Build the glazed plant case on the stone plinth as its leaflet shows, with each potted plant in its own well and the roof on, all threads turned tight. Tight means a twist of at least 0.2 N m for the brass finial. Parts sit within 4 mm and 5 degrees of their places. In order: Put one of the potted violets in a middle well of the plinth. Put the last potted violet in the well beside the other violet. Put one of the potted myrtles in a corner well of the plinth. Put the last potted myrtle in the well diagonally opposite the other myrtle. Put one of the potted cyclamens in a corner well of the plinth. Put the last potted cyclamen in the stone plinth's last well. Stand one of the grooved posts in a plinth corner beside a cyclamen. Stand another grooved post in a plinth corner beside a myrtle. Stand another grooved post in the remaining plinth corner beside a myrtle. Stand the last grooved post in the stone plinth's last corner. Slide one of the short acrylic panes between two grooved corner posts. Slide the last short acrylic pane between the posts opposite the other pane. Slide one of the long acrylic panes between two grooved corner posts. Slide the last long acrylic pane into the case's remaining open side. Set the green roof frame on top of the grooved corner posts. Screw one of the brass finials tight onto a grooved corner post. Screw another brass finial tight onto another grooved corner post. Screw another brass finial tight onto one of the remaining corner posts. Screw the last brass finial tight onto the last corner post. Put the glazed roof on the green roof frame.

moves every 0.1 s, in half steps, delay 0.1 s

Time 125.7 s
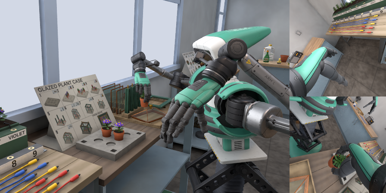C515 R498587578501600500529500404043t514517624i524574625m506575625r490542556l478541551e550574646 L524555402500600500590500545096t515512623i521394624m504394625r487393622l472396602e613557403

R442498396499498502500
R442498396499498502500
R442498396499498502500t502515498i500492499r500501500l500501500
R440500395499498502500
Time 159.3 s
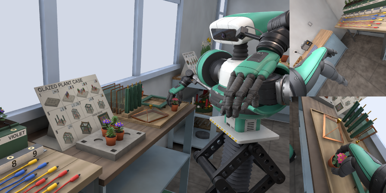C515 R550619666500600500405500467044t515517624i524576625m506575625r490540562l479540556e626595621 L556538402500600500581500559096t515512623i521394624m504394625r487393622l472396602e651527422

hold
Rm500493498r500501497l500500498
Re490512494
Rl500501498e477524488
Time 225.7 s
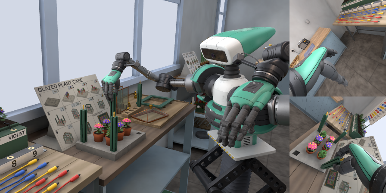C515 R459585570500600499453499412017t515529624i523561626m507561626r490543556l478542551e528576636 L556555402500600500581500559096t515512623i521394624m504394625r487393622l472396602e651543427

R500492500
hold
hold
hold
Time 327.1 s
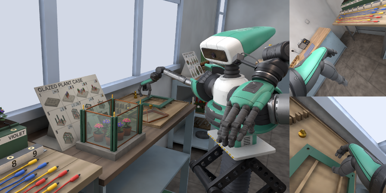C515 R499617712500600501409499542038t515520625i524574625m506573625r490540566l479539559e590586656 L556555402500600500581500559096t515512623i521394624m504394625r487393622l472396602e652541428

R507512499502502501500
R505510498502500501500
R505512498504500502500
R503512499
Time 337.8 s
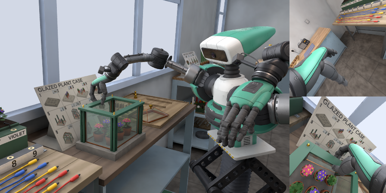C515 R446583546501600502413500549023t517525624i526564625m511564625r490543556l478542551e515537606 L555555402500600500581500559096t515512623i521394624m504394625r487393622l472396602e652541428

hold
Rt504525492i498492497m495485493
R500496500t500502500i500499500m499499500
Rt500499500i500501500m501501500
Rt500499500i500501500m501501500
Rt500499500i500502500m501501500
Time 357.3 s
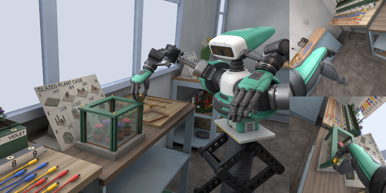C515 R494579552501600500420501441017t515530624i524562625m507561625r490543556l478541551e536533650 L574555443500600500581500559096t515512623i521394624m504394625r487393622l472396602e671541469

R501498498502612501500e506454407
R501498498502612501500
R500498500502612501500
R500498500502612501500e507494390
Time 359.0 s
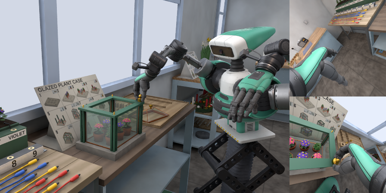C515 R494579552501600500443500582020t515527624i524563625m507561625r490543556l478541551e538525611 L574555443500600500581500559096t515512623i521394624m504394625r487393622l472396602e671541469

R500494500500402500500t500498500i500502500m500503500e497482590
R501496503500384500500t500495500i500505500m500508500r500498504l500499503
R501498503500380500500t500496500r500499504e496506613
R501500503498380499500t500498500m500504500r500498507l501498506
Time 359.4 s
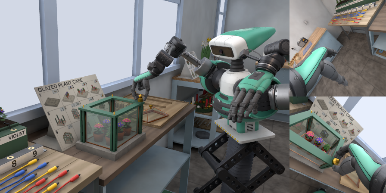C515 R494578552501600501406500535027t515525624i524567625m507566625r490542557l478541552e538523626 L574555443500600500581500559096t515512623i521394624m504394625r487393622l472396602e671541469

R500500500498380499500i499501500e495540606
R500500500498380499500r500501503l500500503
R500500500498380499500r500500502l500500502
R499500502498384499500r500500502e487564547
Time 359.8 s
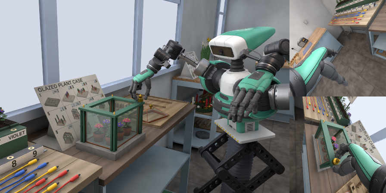C515 R495578552500600502411501454032t515523624i524570625m507571625r490541563l478539557e537530647 L574555443500600500581500559096t515512623i521394624m504394625r487393622l472396602e671541469

R497500501498388499500
R497500501498388499500r500499501l501500501e473574491
R497502501499384497500
R498502499499382497500i500501500
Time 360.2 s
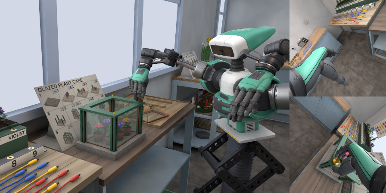C515 R495577552499600501469501405032t515523624i523570625m507571625r490541565l478539559e533542652 L574555443500600500581500559096t515512623i521394624m504394625r487393622l472396602e671540469

R499502497499380497500
R501504498499378497500e479516385
R503506497499382497500e491494375
R505504498501416498500
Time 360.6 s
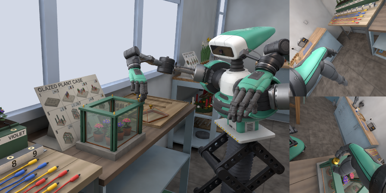C515 R494578552499600500549500413033t515523624i523571625m507571625r490540566l479539559e528551636 L574555443500600500581500559096t515512623i521394624m504394625r487393622l472396602e671541469

R504502500
R501502503503490499500
hold
hold
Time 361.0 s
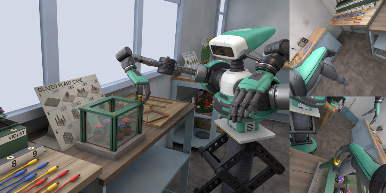C515 R494579552500600499577500437033t515523624i523571625m507571625r490540566l479539559e528550624 L574555443500600500581500559096t515512623i521394624m504394625r487393622l472396602e671541469

hold
R501498498500504500500t500505500i500497500m500495500
R500498500500506500500i500491500
R501498503500512500500t500505500i500494500m500495500
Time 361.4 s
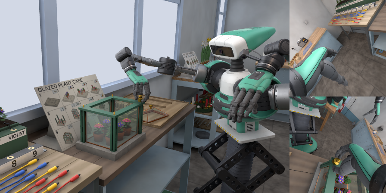C515 R494579552500600500577500436031t515524624i523570625m507569625r490540566l479539559e528550623 L574555443500600500581500559096t515512623i521394624m504394625r487393622l472396602e671541469

R501500503500518500500t500504500i500496500m500495500
R500500500500534500500t500504500i500501500
R500500500500554500500t501505499i500498500m499498499
R500500500500582500500t502511497i499494499m499496498r500500497l500500498e509494593
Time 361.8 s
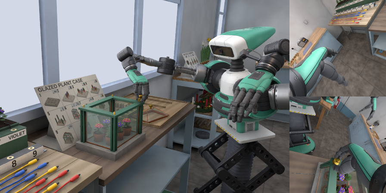C515 R494579552500600500568500427021t515528625i524565625m507563626r490540566l479539559e528550628 L574555443500600500581500559096t515512623i521394624m504394625r487393622l472396602e671541469

R501500503500606500500t502517495i499489497m499494497
R501498503498616499500t502517494m500493497r500500497l501500497
R502498501497616501500t503518494i498487496m500492497r500500497e529460577
R503498499497614501500l501501498
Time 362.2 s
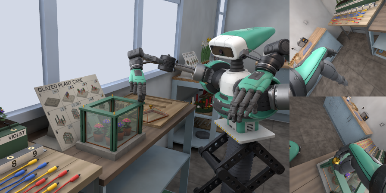C515 R494579552500600501509501400016t514531624i524564625m506562624r490540563l479539557e530548646 L574555443500600500581500559096t515512623i521394624m504394625r487393622l472396602e671541469

R503498499499612502500r500500497l500500498
R503498499500612500500l500500498e523432497
R501498498500614500500r500501497l500500498
R500498500499618502500
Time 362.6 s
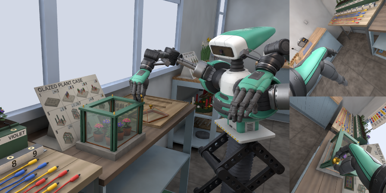C515 R495579552501600501437501423016t513531624i524563625m506561624r490540560l479539554e536537652 L574555443500600500581500559096t515512623i521394624m504394625r487393622l472396602e671541469

R500498500501620503500t504516495m500494498r500501498l500501498e509440421
R500498500502622501500
R499498497502622501500e506460386
R499498497504624502500t504516495i498489496r500501499l500501499
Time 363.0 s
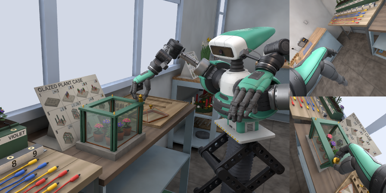C515 R495579552501600499400501493016t514531624i524563625m506561625r490541557l478540552e537525639 L574555443500600500581500559096t515512623i521394624m504394625r487393622l472396602e671541469

R500498500504624502500t504515495
R500498500502622501500m500495498r500501499e508512382
R500498500502622501500r499502499
R502498501503594499500t504517495
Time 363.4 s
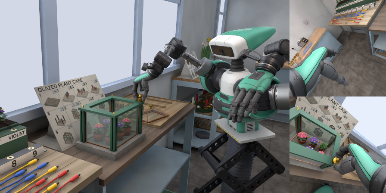C515 R494579552500600499428501570016t514531624i524563625m506561625r490542556l478541551e538524617 L574555443500600500581500559096t515512623i521394624m504394625r487393622l472396602e671541469

R502498501503548499500
Rt505518495i498488497m499494498
hold
R502498501i498488496
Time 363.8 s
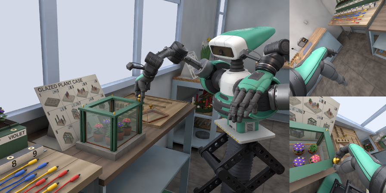C515 R494579552500600500463500593016t514531624i524563625m506561625r490543556l478541551e539528606 L574555443500600500581500559096t515512623i521394624m504394625r487393622l472396602e671541469

Rt503515495i498490496m500496498
Rt502510497i499493498m500497499
R500498500500498500500t501503500i500498500m500499500
R500496500500494500500t500499500i500500501m500501500
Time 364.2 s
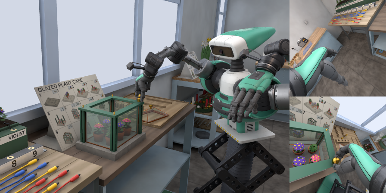C515 R494579552500600501463500593017t515531624i524564626m506561625r490543556l478541551e539528606 L574555443500600500581500559096t515512623i521394624m504394625r487393622l472396602e671541469

R500496500500480500500t500499500i500501500m500501500
R500494500500460500500t500499500i500502500m500502500e507472531
R499494502500426500500t500498500m500503500
R501494503498396499500t500494500i500506500m500506500r500499502l500500501
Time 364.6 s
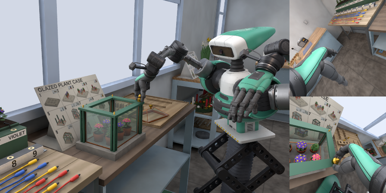C515 R494579552500600501450500587021t515528625i524566626m506563625r490543556l478541551e539526609 L574555443500600500581500559096t515512623i521394624m504394625r487393622l472396602e671541469

R501498503498378499500i499505499m500506500r500498504l500499503
R499498502498374499500t500497500r501497505
R499500502500374500500i500500499r500499506l501498505e494518619
R500500500500374500500l501500503
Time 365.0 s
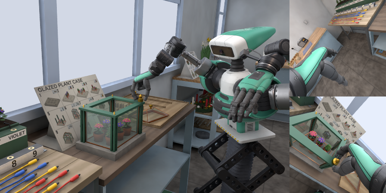C515 R494578552501600501404501527032t515523625i523571626m506569625r490541560l478541554e538523629 L574555443500600500581500559096t515512623i521394624m504394625r487393622l472396602e671541469

R502498501498376499500r500500504l500500503
R500498500498380499500l500500502e492560586
R497500501498384499500r500500502
R497500501498388499500r500500501l501500501
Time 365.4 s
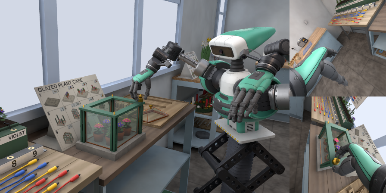C515 R495578552500600502417501445032t515523625i524570625m506570625r490540565l478540558e537531649 L574555443500600500581500559096t515512623i521394624m504394625r487393622l472396602e671541469

R497500501498388499500l501500501e474584504
R497500501499384497500
R497502501499380497500l500499501
R498504499499376497500
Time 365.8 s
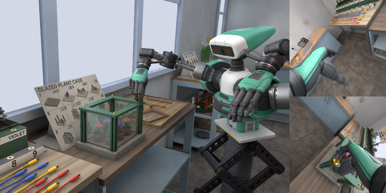C515 R494578552499600502480501402032t515523625i524570625m506570625r490540566l479540559e532546650 L574555443500600500581500559096t515512623i521394624m504394625r487393622l472396602e671540469

R501504498499374497500
R502506496500372496500e488502367
R503506497502402496500
R503502499501450498500
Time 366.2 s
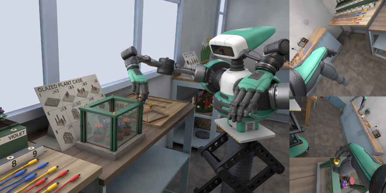C515 R494579552499600500561500421032t515523625i524570625m506570625r490540566l479539560e528551631 L574555443500600500581500559096t515512623i521394624m504394625r487393622l472396602e671540469

hold
hold
hold
hold
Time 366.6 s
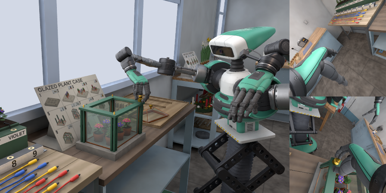C515 R494579552500600499577500436032t515523625i524570625m506570625r490540566l479539560e528551623 L574555443500600500581500559096t515512623i521394624m504394625r487393622l472396602e671541469

hold
R499500497
hold
hold
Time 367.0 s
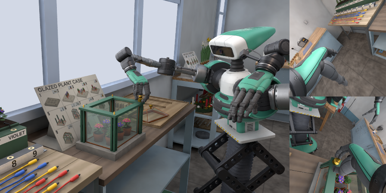C515 R494579552500600500577500436032t515523625i524570625m506570625r490540566l479539560e528551623 L574555443500600500581500559096t515512623i521394624m504394625r487393622l472396602e671541469

hold
Rt500502500
Rt500506500i500496500m500495500
R500500500500504500500
R502498501500510500500t500505500i500496500m500495500
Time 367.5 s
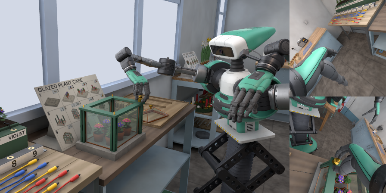C515 R494579552500600500577500436026t515527625i524568625m506567625r490540566l479539560e528551623 L574555443500600500581500559096t515512623i521394624m504394625r487393622l472396602e671541469

R502498501500520500500t500505500i500496500m500495500
R500498500500536500500t500500499i500496500
R500500500500554500500t500502499i500501500m500499499e501500565
R499500502500582500500t501510497i499498499m500497498r500500499l500500499
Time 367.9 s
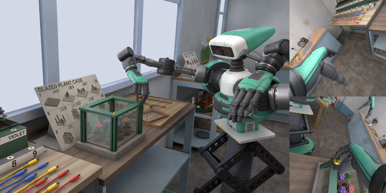C515 R494579551500600500564500423020t514528625i524564625m506563626r490540566l479539560e528551628 L574555443500600500581500559096t515512623i521394624m504394625r487393622l472396602e671541469

R501500503499604502500t502518495i499494498m500495497r500500497l501500497
R502498501499618502500t503520494i498490497m500492497e525474601
R502496501497620501500t503517495m500492497r500500497l501501497
R503496499497618501500r500500497l501501497
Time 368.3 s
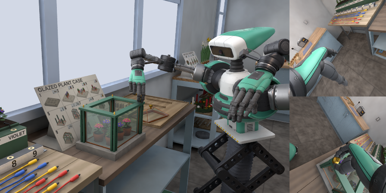C515 R494579552500600501498501400016t514533624i524565625m506562624r490540563l479539557e530549646 L574555443500600500581500559096t515512623i521394624m504394625r487393622l472396602e671541469

R503498499497614501500r500500497e526440526
R501498498499612502500t504517495r500500497l500500498
R501498498499614502500e515432469
R501498498499618502500r500501497l500500498
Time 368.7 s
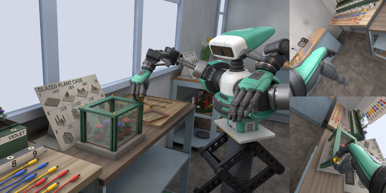C515 R494579552501600501428501430016t514533624i524565625m506562624r490540560l479540554e535538652 L574555443500600500581500559096t515512623i521394624m504394625r487393622l472396602e671541469

R499498497501620503500e506442418
R499498497502622501500
R498498499502622501500t503516494r499501499l500501499e506462386
R498498499502622501500
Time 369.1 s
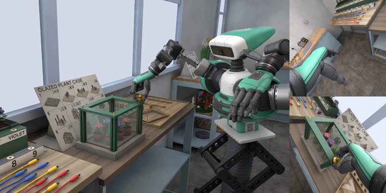C515 R495579552501600500400501506016t514533624i524565625m506561624r490541557l479540552e536527638 L574555443500600500581500559096t515512623i521394624m504394625r487393622l472396602e671541469

R498496499504622502500
R500498500502624501500t504517495r500501499l500501499e508512382
R501498498502622501500
R501496498502588501500
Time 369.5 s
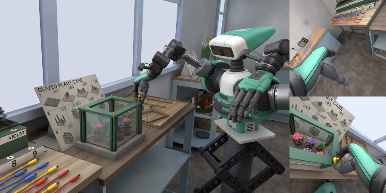C515 R494579552500600499437501578016t515532624i524565625m506561624r490542556l478541551e537526616 L574555443500600500581500559096t515512623i521394624m504394625r487393622l472396602e671541469

R502496501503544499500
R501498503
Rt503513496i499491498m500495498r500501500
Rt502510497i499493498m500496498
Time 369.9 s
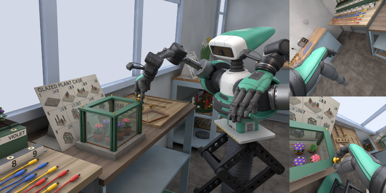C515 R494579552501600500463500593016t515532624i524565625m506561624r490542556l478542551e538530606 L574555443500600500581500559096t515512623i521394624m504394625r487393622l472396602e671541469

hold
hold
R499496502
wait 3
R500496500500498500500t502508498i499495499m500497499
R500496500500494500500t500502500i500499500m500499500
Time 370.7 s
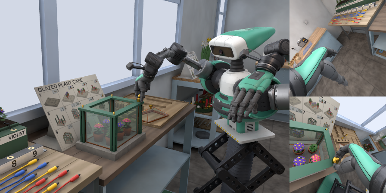C515 R494579552501600500463500593016t515532624i524565625m506561624r490543556l478542551e538530606 L574555443500600500581500559096t515512623i521394624m504394625r487393622l472396602e671541469

R500494500500482500500t500499500i500501500m500501500e507480514
R502494501499464502500t500499500i500501500m500502500e511464526
R501494503500428500500t500499500i500502500m500502500
R501496503500396500500t500498500i500502500m500502500
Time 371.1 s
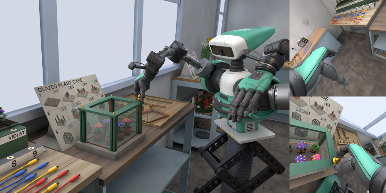C515 R494579552500600500451500587021t515529625i524567625m506563625r490543556l478542551e539526608 L574555443500600500581500559096t515512623i521394624m504394625r487393622l472396602e671541469

R499496502500378500500t500494500i500505500m500506500r500499502l500499501
R500498500498374499500i500504500m500506500r500500504l501498505
R500500500498374499500i500501500r500499504l500499504e493518621
R502500501500374500500r500497504l501498504
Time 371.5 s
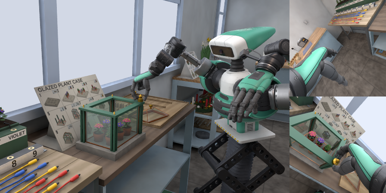C515 R494578552501600501404500528031t515524625i524571626m506569625r490542558l478540553e538523629 L574555443500600500581500559096t515512623i521394624m504394625r487393622l472396602e671541469

R502500501500374500500r500497504l500499504
R499500502498376499500r500499505l501500504e493558584
R497500501498382499500
R497500501498386499500
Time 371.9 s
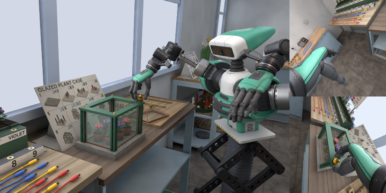C515 R495578552500600502417501445032t515523625i524570626m506570625r490540564l479539558e536532648 L574555443500600500581500559096t515512623i521394624m504394625r487393622l472396602e671541469

R498500499499386497500e472590504
R497502501499384497500
R497504501500380496500
R498502499499376497500
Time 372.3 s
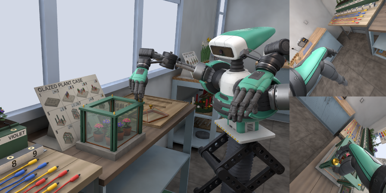C515 R494578552499600501481501402032t515523625i524570626m506570625r490540566l479539559e532547650 L574555443500600500581500559096t515512623i521394624m504394625r487393622l472396602e671541469

R501504498499374497500
R503506497499374497500e488498372
R503506497502402496500
R503502499502450496500
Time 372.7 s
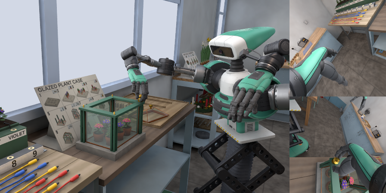C515 R494578552499600499561500421032t515523625i524570626m506570625r490540566l479539559e527552631 L574555443500600500581500559096t515512623i521394624m504394625r487393622l472396602e671541469

R504502502503486499500
hold
hold
hold
